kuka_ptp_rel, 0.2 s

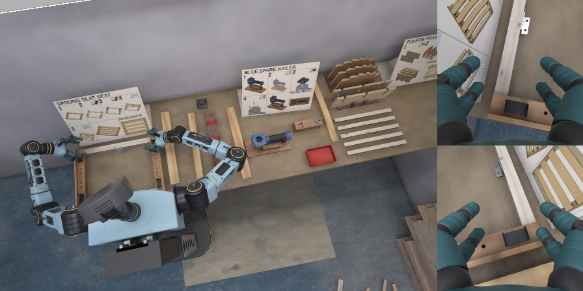R joints 47 51 -68 114 85 -39 62, 449 1 103, 20 77 -61, 97 -26 -1, 70, tips 19 -43 131, 19 43 131, -19 43 131, -19 -43 131. L joints 18 51 1 89 89 -98 19, 475 360 122, 13 -63 -76, -98 -19 -1, 70, tips 19 43 131, 19 -43 131, -19 -43 131, -19 43 131. Torso joints 705. Base. Camera -72 -264 1400, 31 -7 -95, -20 -98 1

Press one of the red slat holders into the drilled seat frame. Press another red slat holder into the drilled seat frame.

R: PTP_REL {A1 -2.66, A2 0.92, A3 0.45, A4 6.13, A5 -19.40, A6 0.24, A7 21.97}
R: GRIP(70.4)
L: PTP_REL {A1 -0.39, A2 -1.14, A3 0.47, A4 5.70, A5 -2.31, A6 4.00, A7 10.41}
L: GRIP(70.2)
